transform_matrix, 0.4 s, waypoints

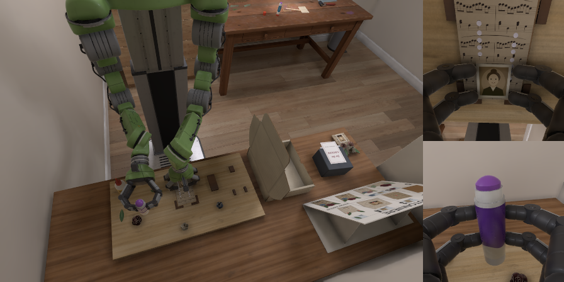R 620 -163 184, 98 -10 -17, -11 -99 0, 24, tips 18 -22 130, 18 18 129, -18 19 129, -18 -20 129. L 489 -12 25, 0 0 -100, 1 -100 0, 38, tips 18 28 130, 18 -26 130, -18 -26 130, -18 26 130. Base. Camera 879 -49 899, -53 20 -82, 28 96 6
right matrix: 0.170 -0.107 0.980 0.620 -0.023 -0.994 -0.105 -0.163 0.985 -0.005 -0.172 0.184; gripper: 0.024; thumb: 0.018 -0.022 0.130; index: 0.018 0.018 0.129; middle: -0.018 0.019 0.129; ring: -0.018 -0.020 0.129
left matrix: 1.000 0.012 0.001 0.489 0.012 -1.000 0.004 -0.012 0.001 -0.004 -1.000 0.025; gripper: 0.038; thumb: 0.018 0.028 0.130; index: 0.018 -0.026 0.130; middle: -0.018 -0.026 0.130; ring: -0.018 0.026 0.130
base: 0.000 0.000 0.000

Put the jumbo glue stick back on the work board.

right gripper: 0.009; thumb: 0.018 -0.017 0.127; index: 0.018 0.007 0.124; middle: -0.018 0.006 0.123; ring: -0.018 -0.005 0.121
left matrix: 1.000 0.008 0.007 0.489 0.008 -1.000 0.001 -0.011 0.007 -0.001 -1.000 0.029; gripper: 0.043; thumb: 0.018 0.030 0.130; index: 0.018 -0.029 0.130; middle: -0.018 -0.029 0.130; ring: -0.018 0.029 0.130
